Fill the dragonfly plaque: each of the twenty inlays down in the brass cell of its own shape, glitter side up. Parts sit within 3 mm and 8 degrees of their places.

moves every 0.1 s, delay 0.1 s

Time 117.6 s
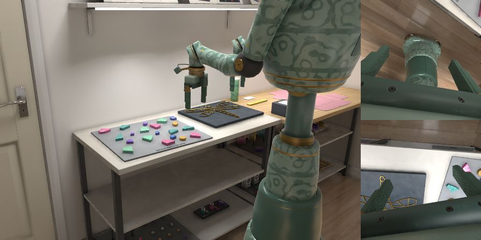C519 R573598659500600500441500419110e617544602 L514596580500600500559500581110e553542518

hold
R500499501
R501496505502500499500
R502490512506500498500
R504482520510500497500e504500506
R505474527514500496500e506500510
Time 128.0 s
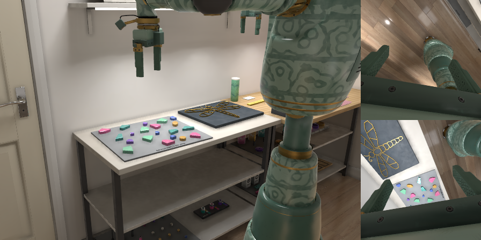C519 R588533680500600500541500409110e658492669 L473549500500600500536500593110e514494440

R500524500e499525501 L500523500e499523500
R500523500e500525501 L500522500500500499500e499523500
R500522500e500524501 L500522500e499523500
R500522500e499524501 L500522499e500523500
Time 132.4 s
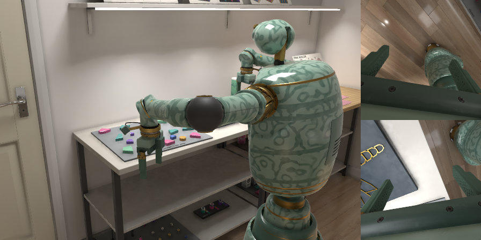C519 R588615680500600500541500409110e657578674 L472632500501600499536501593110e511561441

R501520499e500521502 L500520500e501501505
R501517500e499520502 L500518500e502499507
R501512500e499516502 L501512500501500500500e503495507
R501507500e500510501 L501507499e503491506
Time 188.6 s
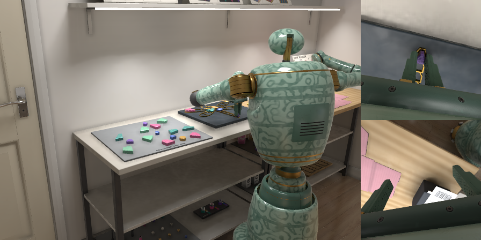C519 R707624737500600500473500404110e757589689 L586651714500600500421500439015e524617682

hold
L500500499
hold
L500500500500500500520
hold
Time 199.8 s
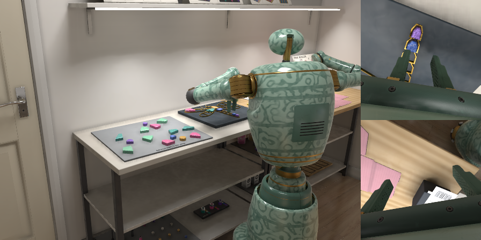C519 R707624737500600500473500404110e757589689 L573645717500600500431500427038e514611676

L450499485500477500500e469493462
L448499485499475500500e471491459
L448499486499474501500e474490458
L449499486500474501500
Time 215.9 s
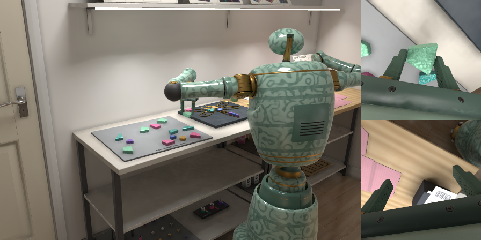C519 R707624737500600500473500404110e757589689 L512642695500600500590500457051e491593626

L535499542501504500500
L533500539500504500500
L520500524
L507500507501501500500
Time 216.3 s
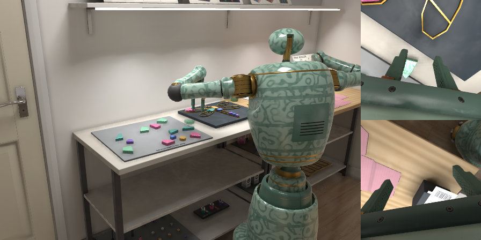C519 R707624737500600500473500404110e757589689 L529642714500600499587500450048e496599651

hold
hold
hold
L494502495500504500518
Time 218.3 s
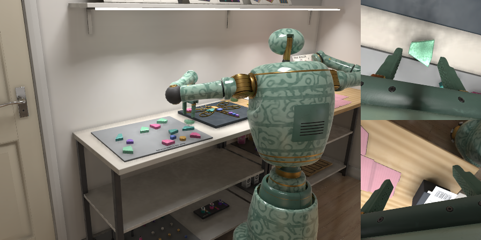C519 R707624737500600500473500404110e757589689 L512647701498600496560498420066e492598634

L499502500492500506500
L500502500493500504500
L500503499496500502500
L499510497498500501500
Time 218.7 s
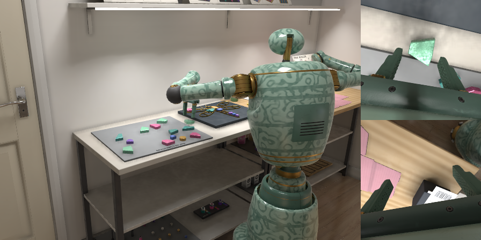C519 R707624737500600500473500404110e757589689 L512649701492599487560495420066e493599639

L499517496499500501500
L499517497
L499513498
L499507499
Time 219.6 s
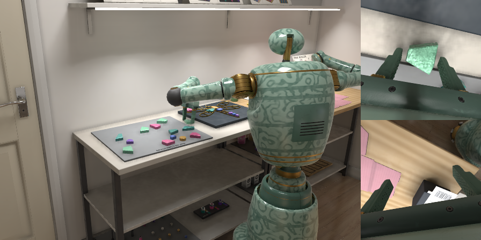C519 R707624737500600500473500404110e757589689 L511656700491599486560495421064e493602638

L500500500
hold
L500496500
L500489500
L502482502502499499500
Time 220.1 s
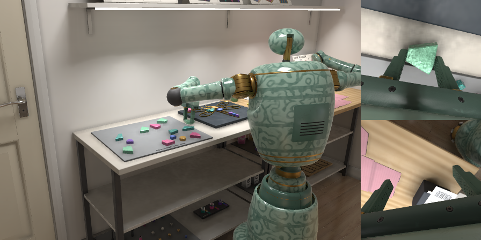C519 R707624737500600500473500404110e757589689 L511655700491599486560494421051e493601639

L507478506506498496500
L513477513509496495500
L519478520509494495500
L527483526507493496500
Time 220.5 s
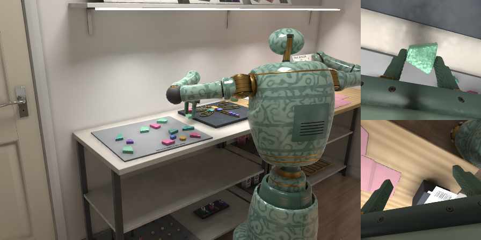C519 R707624737500600500473500404110e757589689 L515646704497600495564499423051e493599640

L532490531504492497500
L535496534501491499500
L536500535500491500500
L534502532500491500500
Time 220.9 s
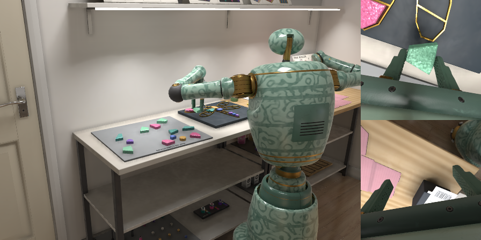C519 R707624737500600500473500404110e757589689 L530642718500600499573500432051e498601657

L529504528501491500500
L522505521501492500500
L514506513501494500500
L507505507
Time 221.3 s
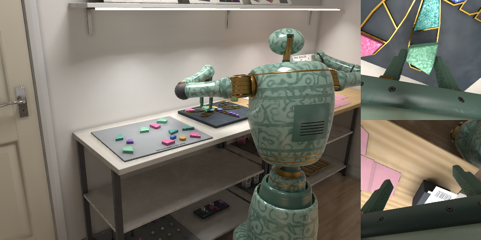C519 R707624737500600500473500404110e757589689 L541644729500600499581500441051e505602668

L503504502500499500500
L500502500
hold
hold
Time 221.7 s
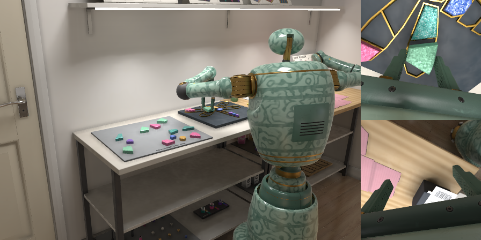C519 R707624737500600500473500404110e757589689 L542646730500600500582500443051e505603669

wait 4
L500499499
hold
hold
L500504499e501507499
L501509500
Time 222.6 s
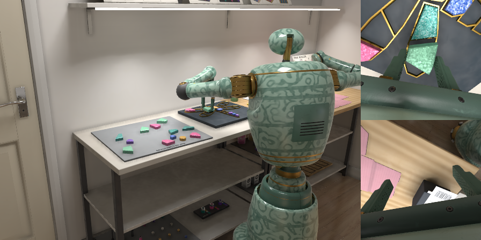C519 R707624737500600500473500404110e757589689 L542646730499600500582500443051e505603668

L501511500
L500510500
L500508499
L500505500
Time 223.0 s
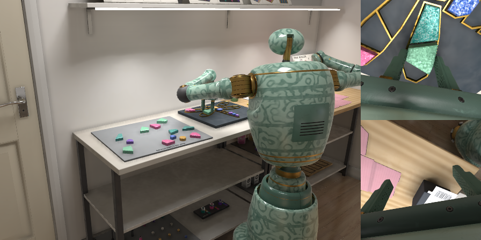C519 R707624737500600500473500404110e757589689 L542651730500600500582500443051e506607668

hold
hold
L500500499500499500510
L500500499500500500505
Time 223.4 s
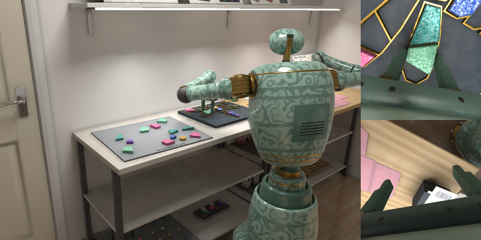C519 R707624737500600500473500404110e757589689 L542652730499600500582500443061e506607668

L500499500
L501492500
L500485499
L496485495500498500500
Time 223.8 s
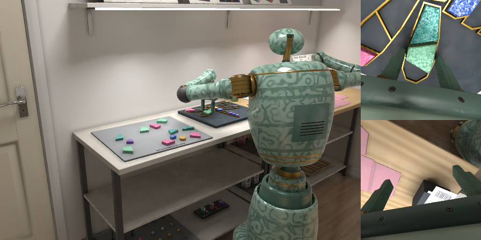C519 R707624737500600500473500404110e757589689 L542649730500600500582500443056e506605668

L491489490500497500500
L484493483500496500500
L477495476500494500500
L470496468500493500500
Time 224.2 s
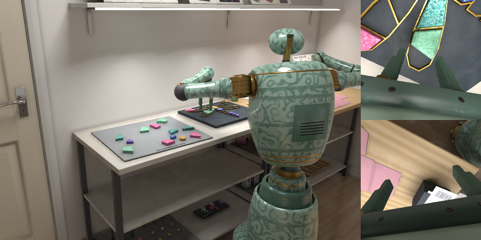C519 R707624737500600500473500404110e757589689 L536645723500600500586500448056e500602661

L465497463500493500500
L463499460500493500500
L463500460500493500500
L463499461499493500500
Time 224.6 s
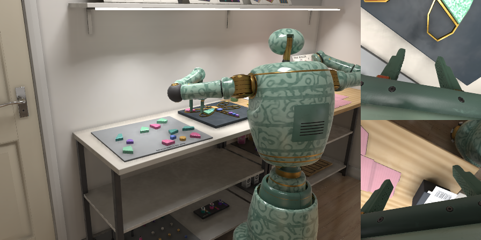C519 R707624737500600500473500404110e757589689 L520645707500600501591501458056e493598639

L463499461499493500500
L463499460500492500500
L463499460500492500500
L462499461499493500500
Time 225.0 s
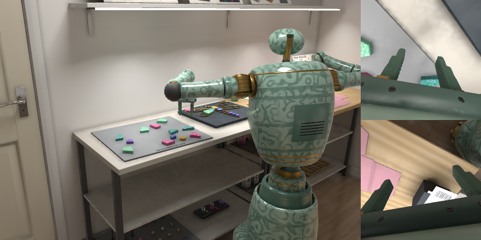C519 R707624737500600500473500404110e757589689 L503645690500600500595500468056e491589618

L462500461499493500500
L463500461500493500500
L463499461500492500500
L463499460500492500500
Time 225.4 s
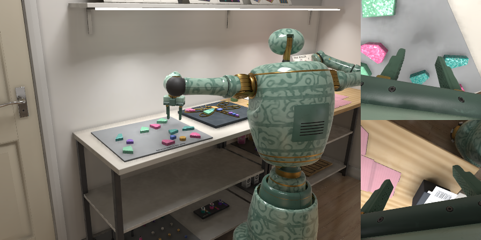C519 R707624737500600500473500404110e757589689 L489645676500600500597500477056e494582605

L463499460500493501500
L463499461500493501500
L463499461499493500500
L463500461499492500500e508496486
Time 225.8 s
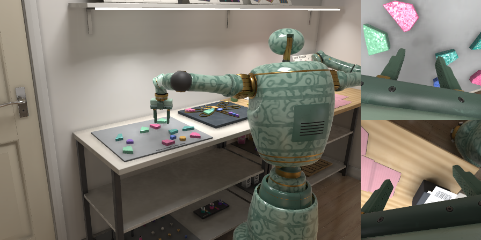C519 R707624737500600500473500404110e757589689 L473645659500600500599500488056e499574594

L463500461500492500500e507499487
L463499461500493501500e505499491
L463499461500493501500e503500494
L463500461500492501500
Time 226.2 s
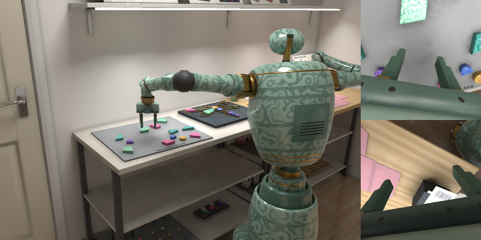C519 R707624737500600500473500404110e757588689 L454645640500600500600500501056e502572588

L464502462500492500500
L467504466499493500500
L472505472499493501500
L481506480499494501500
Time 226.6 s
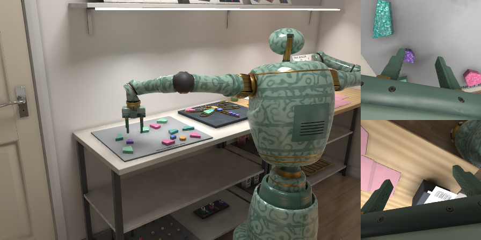C519 R707624737500600500473500404110e757588689 L440646625501600500599499512056e501574590

L489507488500496501500
L495506495
hold
L500501500
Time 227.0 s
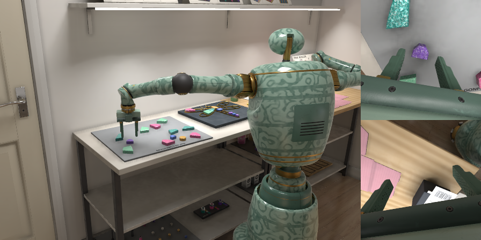C519 R707624737500600500473500404110e757588689 L437648622500600500599500516056e500576591

hold
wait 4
L500500501
hold
hold
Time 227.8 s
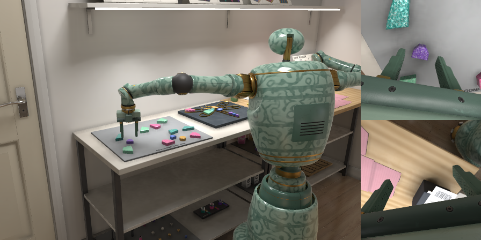C519 R707624737500600500473500404110e757588689 L437649622500600500599500516056e500576591

hold
L501508499500499500492
L501516499
L500516500
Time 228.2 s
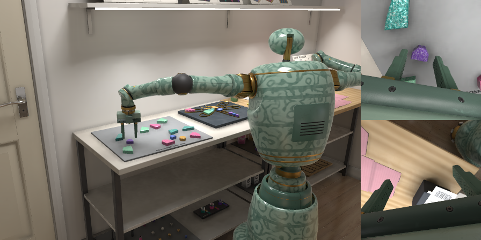C519 R707624737500600500473500404110e757588689 L437652622500600500599500516048e500577592

L500510500
L500504499
hold
L500500500
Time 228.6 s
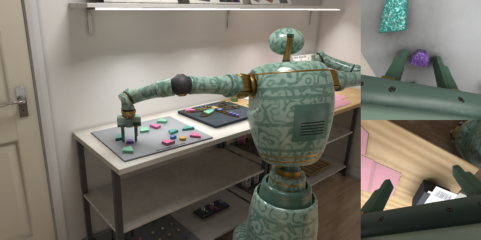C519 R707624737500600500473500404110e757588689 L437655622500600500599500516048e499577592

hold
L500500500500500500481
hold
hold
hold
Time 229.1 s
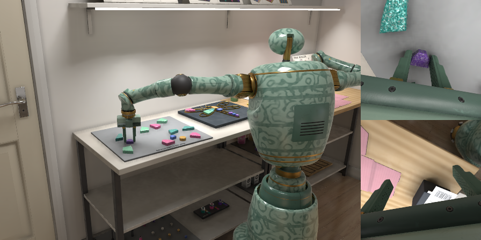C519 R707624737500600500473500404110e757588689 L437655622500600500599500516033e499577592

L501498500
L501492500
L501486500
L504480503500502500500
L509477507500505500500
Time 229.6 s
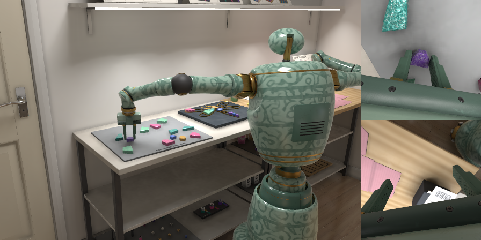C519 R707624737500600500473500404110e757588689 L437650623500600500599500515033e500575591

L517479515500510499500e507493491
L525483522500513499500e506495491
L533490529500517499500e506495492
L538495534500520499500e505496494
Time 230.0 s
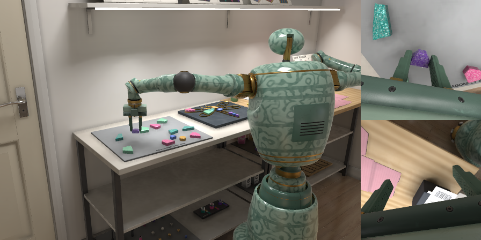C519 R707624737500600500473500404110e757589689 L448643632500600500600500497033e503572587

L541498536500523500500e502498497
L541499537500524499500
L542500536501524499500
L542501537501524499500
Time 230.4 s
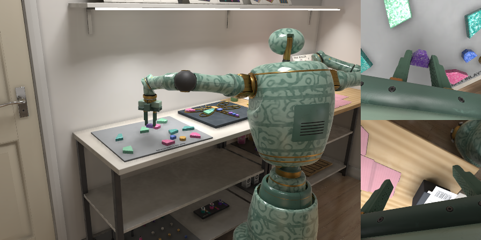C519 R707624737500600500473500404110e757588689 L465642647499600500593500463033e503572587

L542500537500524499500e492508511
L541500537500524499500e490511515
L540500536500524499500
L541500536500524499500
